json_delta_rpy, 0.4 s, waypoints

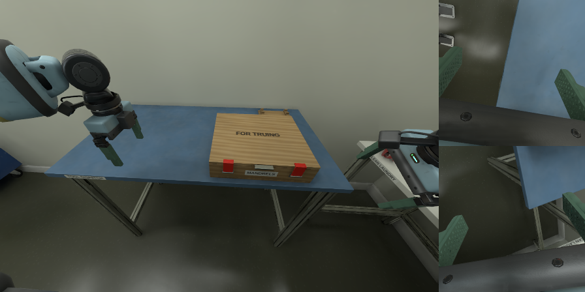R 444 -342 160, 30 0 -95, 95 1 30, 110. L 503 300 157, 0 0 -100, 100 1 0, 108. Base. Head 5 42. Camera 207 7 449, 74 6 -67, 9 -100 0

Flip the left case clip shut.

{"done": true}
